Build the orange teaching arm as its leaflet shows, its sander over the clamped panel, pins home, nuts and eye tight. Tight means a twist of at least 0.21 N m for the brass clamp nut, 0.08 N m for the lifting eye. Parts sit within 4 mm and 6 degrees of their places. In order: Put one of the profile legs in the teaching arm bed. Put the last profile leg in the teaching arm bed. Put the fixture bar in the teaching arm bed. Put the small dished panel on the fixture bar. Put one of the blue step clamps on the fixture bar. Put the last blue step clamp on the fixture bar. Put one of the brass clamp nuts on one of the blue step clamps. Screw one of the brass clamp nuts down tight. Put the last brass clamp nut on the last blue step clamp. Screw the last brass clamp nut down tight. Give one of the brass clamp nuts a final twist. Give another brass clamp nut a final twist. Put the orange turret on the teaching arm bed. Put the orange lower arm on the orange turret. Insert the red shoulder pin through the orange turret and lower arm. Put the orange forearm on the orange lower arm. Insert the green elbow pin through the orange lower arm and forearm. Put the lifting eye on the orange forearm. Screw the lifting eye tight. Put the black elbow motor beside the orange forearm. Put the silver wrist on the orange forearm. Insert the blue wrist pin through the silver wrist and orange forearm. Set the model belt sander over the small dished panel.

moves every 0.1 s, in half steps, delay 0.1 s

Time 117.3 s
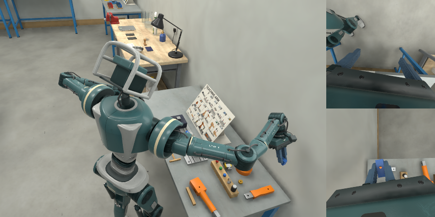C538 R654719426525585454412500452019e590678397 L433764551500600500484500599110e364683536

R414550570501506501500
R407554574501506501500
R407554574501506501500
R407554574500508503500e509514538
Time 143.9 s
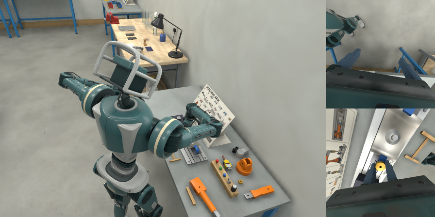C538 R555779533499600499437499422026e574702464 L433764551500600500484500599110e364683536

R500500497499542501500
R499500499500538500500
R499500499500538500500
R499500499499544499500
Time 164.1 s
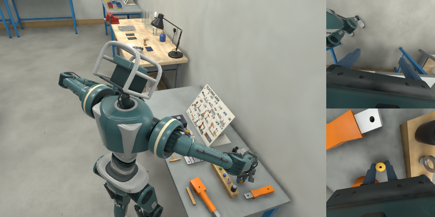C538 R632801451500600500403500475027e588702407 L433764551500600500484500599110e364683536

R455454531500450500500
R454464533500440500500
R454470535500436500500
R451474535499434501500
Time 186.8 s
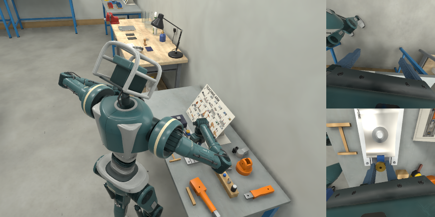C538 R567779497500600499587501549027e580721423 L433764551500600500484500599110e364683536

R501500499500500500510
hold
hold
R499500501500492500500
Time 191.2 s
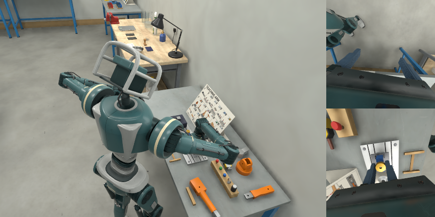C538 R567780497500600499405500470027e587708427 L433764551500600500484500599110e364683536

R501500501503586500500
R501500501500556500500
R501500501500542500500
R501500501500538500500
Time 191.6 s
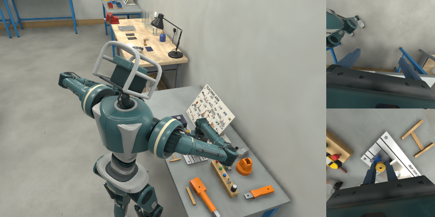C538 R567780497500600499403500525027e586710426 L433764551500600500484500599110e364683536

R501500501500538500500
R501500501500544500500
R501500501503570500500
R501500501503596500500e496508496
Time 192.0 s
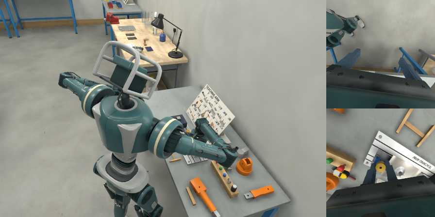C538 R567780497500600499416501554027e585712425 L433764551500600500484500599110e364683536

R501500501501612501500
R501500501501616501500
R501500501501616501500
R501500501500616500500
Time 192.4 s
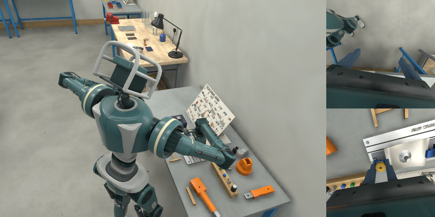C538 R567780497500600499490501599026e583716424 L433764551500600500484500599110e364683536

R501500501500618500500e493516496
R503500500503618500500
R503500500503618500500
R501500499500608500500
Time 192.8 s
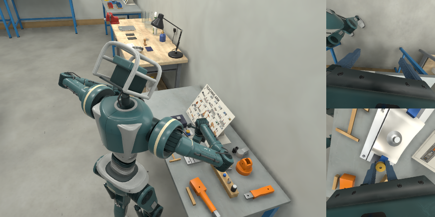C538 R567780497500600500560501580026e582718424 L433764551500600500484500599110e364683536

R500500500500570500500
hold
hold
R500500500500500500500
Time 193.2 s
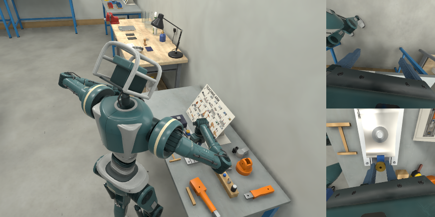C538 R567780497500600499587501549026e580722423 L433764551500600500484500599110e364683536

R500500500500500500515
R500500500500500500511
hold
hold
R500500500500492500500
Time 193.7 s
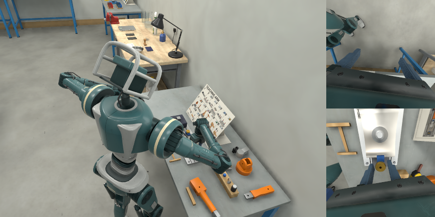C538 R567780497500600499587500549037e580722423 L433764551500600500484500599110e364683536

R500500500500454500500e508486500
R500500500500412500500
R501500499499388499500
R500500500499384499500
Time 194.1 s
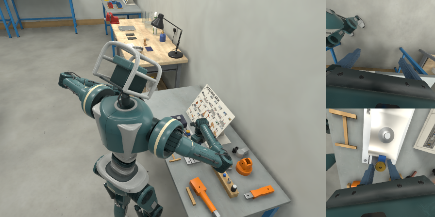C538 R567780497500600500567500574037e581719423 L433764551500600500484500599110e364683536

R500500500500384500500
R500500500500384500500e513476505
R500500500500384500500
R500500500499384499500
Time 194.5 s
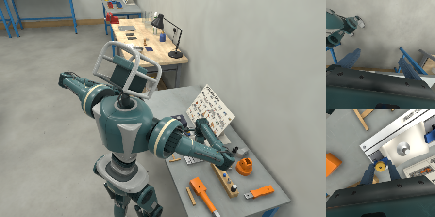C538 R567780497500600500490500600037e584715424 L433764551500600500484500599110e364683536

R500500500499384499500
R500500500500384500500
R500500500500382500500
R500500500499384499500e508480506
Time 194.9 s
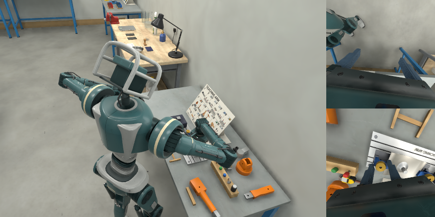C538 R567780497500600500414500550037e586711425 L433764551500600500484500599110e364683536

R499500501499384499500
R500500500499384499500
R500500500500384500500
R500498500500384500500
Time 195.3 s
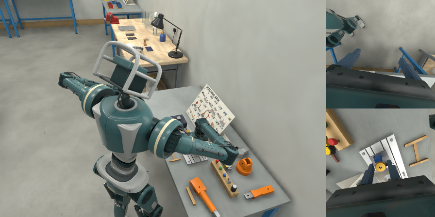C538 R567780497500600499402500480037e587708426 L433764551500600500484500599110e364683536

R500500500499386499500e507482507
R500500500499384499500
R500500500500384500500
R500500500500384500500
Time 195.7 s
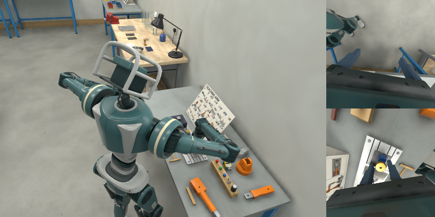C538 R567780497500600499449500414037e588705427 L433764551500600500484500599110e364683536

R500500500499384499500
R499500501499392499500
R500500500500430500500
R500500500500472500500
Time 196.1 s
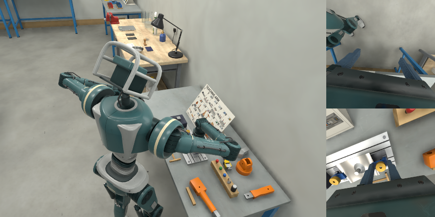C538 R567780497500600499528499404037e588703428 L433764551500600500484500599110e364683536

hold
R500500500500500500463
hold
hold
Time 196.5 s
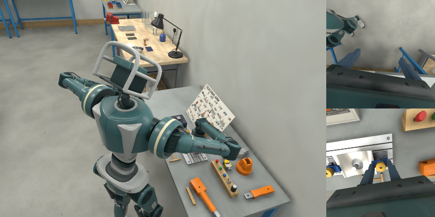C538 R567780497500600499540499408032e589703428 L433764551500600500484500599110e364683536

hold
R500500500500508500500e501494501
R500500500500542500500e500498500
R500500500500580500500
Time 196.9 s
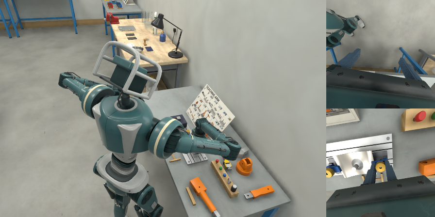C538 R567780497500600499538499408025e589702428 L433764551500600500484500599110e364683536

R500500500501600501500
R500500500501604501500
R500500500501606501500
R499500501501606501500e497508497
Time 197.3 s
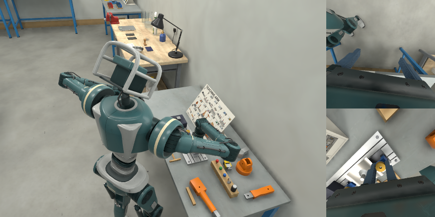C538 R567780497500600499475499403025e588705428 L433764551500600500484500599110e364683536

R499500501501606501500
R500500500501604501500
R500500500501606501500
R500500500503604500500
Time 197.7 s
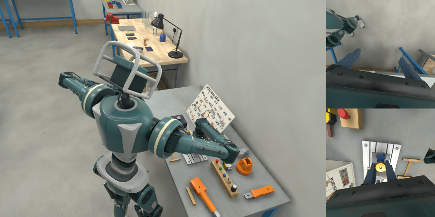C538 R567780497500600499415499448025e587707427 L433764551500600500484500599110e364683536

R500500500503606500500
R501500501501606501500e496510496
R501500501501604501500
R501500501501606501500
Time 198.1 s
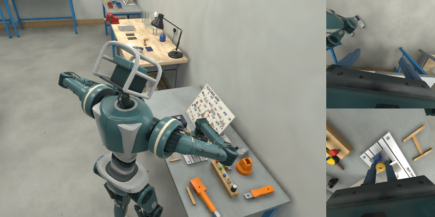C538 R567780497500600499402500520025e586710426 L433764551500600500484500599110e364683536

R501500501501606501500
R501500501501602501500
R501500501503580500500
R501500501503558500500e499504499
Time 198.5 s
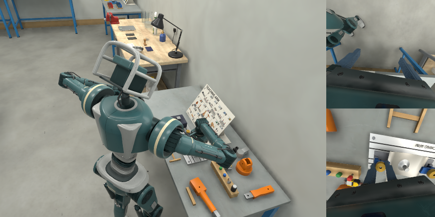C538 R567780497500600499442501582025e584713425 L433764551500600500484500599110e364683536

R501500501503546500500
R501500501503544500500
R501500501503542500500
R501500501503542500500
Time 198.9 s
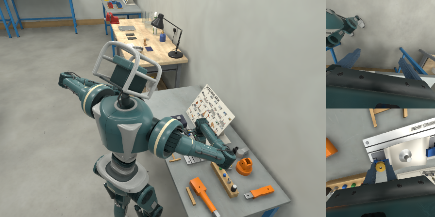C538 R567780497500600499477501597025e584715425 L433764551500600500484500599110e364683536

R501500501503544500500
R501500501503544500500
R501500501503544500500
R501500501503542500500
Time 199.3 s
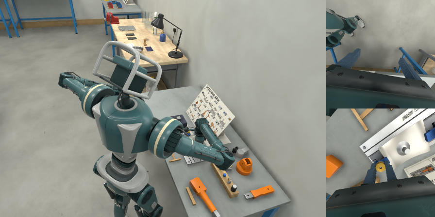C538 R567780497500600499508501600025e583716424 L433764551500600500484500599110e364683536

R501500501503542500500
R501500501503542500500e500502497
R501500501501544499500
R503500500501544499500
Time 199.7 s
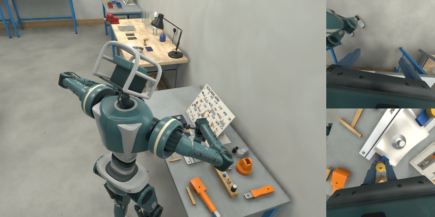C538 R567780497500600499538501593025e582718424 L433764551500600500484500599110e364683536

R503500500503544500500
R501500499501542499500
R501500499501544499500
R501500499501544499500
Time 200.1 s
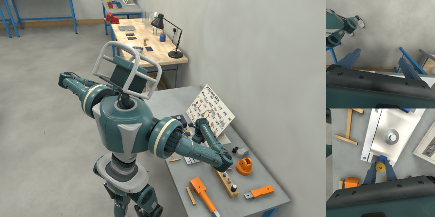C538 R567780497500600499564501577025e582719424 L433764551500600500484500599110e364683536

R501500499500544500500
R501500499500540500500
R501500499500528500500
R500500500500494500500
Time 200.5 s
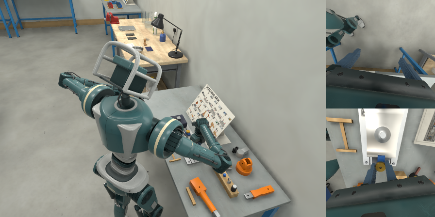C538 R567780497500600499584501554025e580721423 L433764551500600500484500599110e364683536

hold
hold
hold
hold
R500500500500502500500
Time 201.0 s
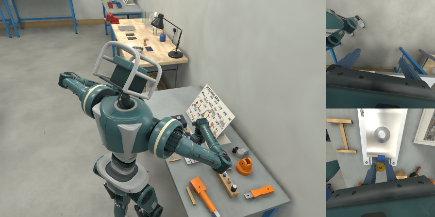C538 R567780497500600499583501556025e580721423 L433764551500600500484500599110e364683536

R500500500500508500500
R500500500500512500500
R500500500500516500500
R500500500500518500500
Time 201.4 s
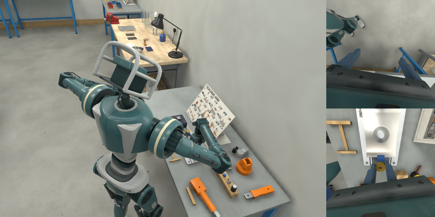C538 R567780497500600499585501552025e580722423 L433764551500600500484500599110e364683536

R500500500500516500500
R500500500500512500500
hold
hold
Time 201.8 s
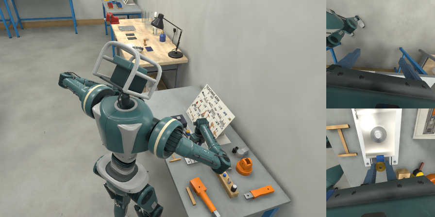C538 R567780497500600499590501544025e580722423 L433764551500600500484500599110e364683536

R500500500500500500518
R500498500
R500484500
R499468501500496500513
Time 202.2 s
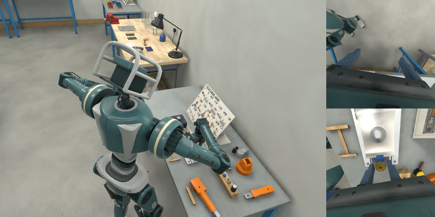C538 R567779497500600499590501544043e580722423 L433764551500600500484500599110e364683536

R497462508500478500500
R494468517500458500500
R492478521500444500500
R494486520499436499500e508482526
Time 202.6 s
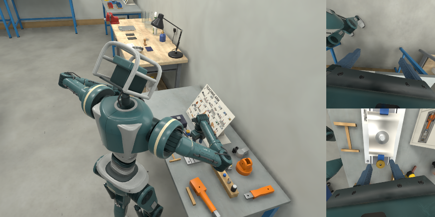C538 R566772499500600499579501561050e581720425 L433764551500600500484500599110e364683536

R494490520499432499500
R492492518500432500500
R492494518500432500500
R495494518500432500500
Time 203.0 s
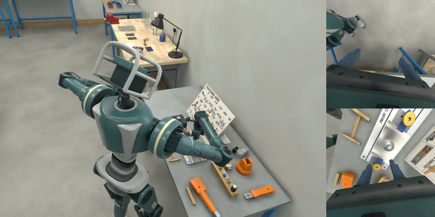C538 R565770503500600499541501591050e582717430 L433764551500600500484500599110e364683536

R494494520499432501500
R492496518499432501500
R494496520500432500500
R494498520500432500500
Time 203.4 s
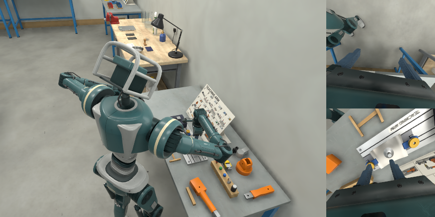C538 R563769508500600499486501599050e582715435 L433764551500600500484500599110e364683536

R494496520500432500500e502484523
R492498518500432500500
R494496520500434500500
R491498520500432500500
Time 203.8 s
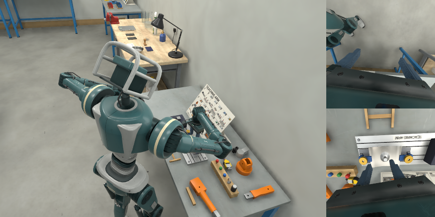C538 R562769511500600499446501584050e583712439 L433764551500600500484500599110e364683536

R494498520500432500500
R494498520500432500500
R494498520500432500500
R494498520500432500500
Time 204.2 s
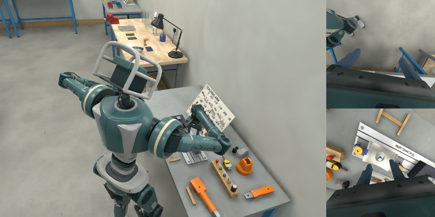C538 R560768515500600499413500549050e582711443 L433764551500600500484500599110e364683536

R492498521500432500500
R491500520500434500500e497486523
R494500520500432500500e498484521
R494498520500432500500
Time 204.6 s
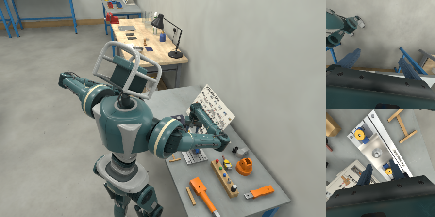C538 R559768519500600499400500502050e581709448 L433764551500600500484500599110e364683536

R494500520500432500500
R494500520500432500500
R494502520500432500500
R494502520500434500500
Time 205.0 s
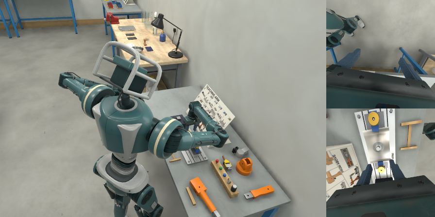C538 R558768523500600499411499454050e580707452 L433764551500600500484500599110e364683536

R491502520500432500500
R492502518500432500500
R492504518500432500500
R494508520500434500500e491490520
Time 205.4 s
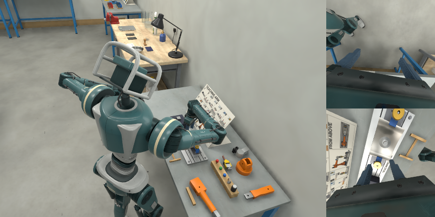C538 R556769527500600498443499418050e578705456 L433764551500600500484500599110e364683536

R494510520500444500500
R495512518500454500500
R497516514500470500500
R497518508501486499500
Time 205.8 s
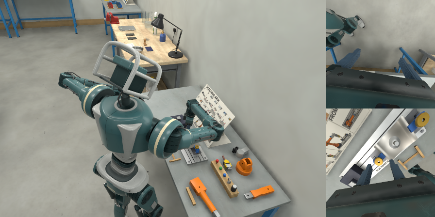C538 R555771531500600498478498403050e576704460 L433764551500600500484500599110e364683536

R497514503501496499500
hold
hold
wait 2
R503514503
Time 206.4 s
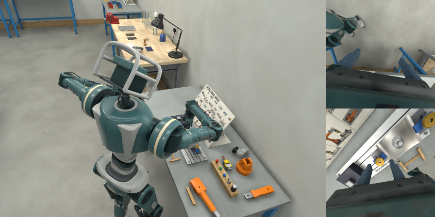C538 R555773532500600499481499402050e575705461 L433764551500600500484500599110e364683536

R504528504500502503500
R503532503
R501522501500502500500
R500512500
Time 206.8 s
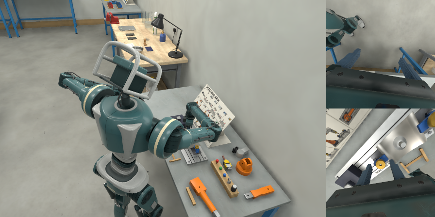C538 R555778533499600499480499402050e573707462 L433764551500600500484500599110e364683536

hold
hold
R500500500500500500460
R500500500500500500460
R500500500500500500460
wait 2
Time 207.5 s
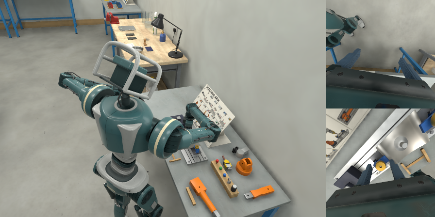C538 R555779533500600499480499402050e573708462 L433764551500600500484500599110e364683536

R500500500500500500460
R500500500500500500462
hold
hold
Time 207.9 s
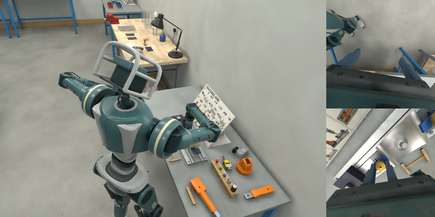C538 R555779532500600498480498402026e573708462 L433764551500600500484500599110e364683536

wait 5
R500500503
hold
hold
R500500503501520501500
R500500503501540501500
R501500501500550500500
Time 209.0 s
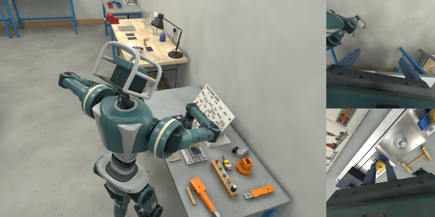C538 R555779533499600499471499404026e573708462 L433764551500600500484500599110e364683536

R501500501500552500500
R501500501500552500500
R501500501500550500500e499500501
R501500501500550500500
